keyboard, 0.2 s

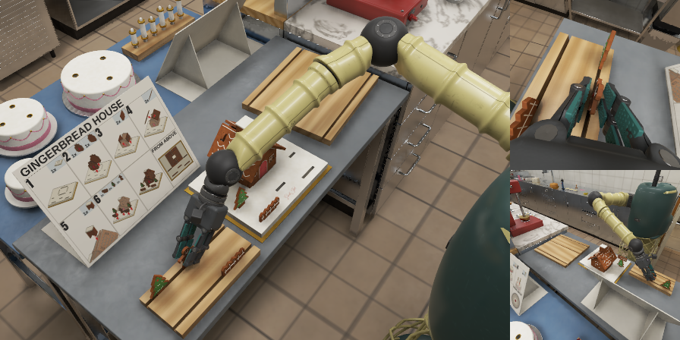R -175 1022 616, -41 75 -52, -78 1 62, 24. Camera 1082, -1 76 65, 100 1 0

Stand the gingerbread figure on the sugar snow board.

> x14
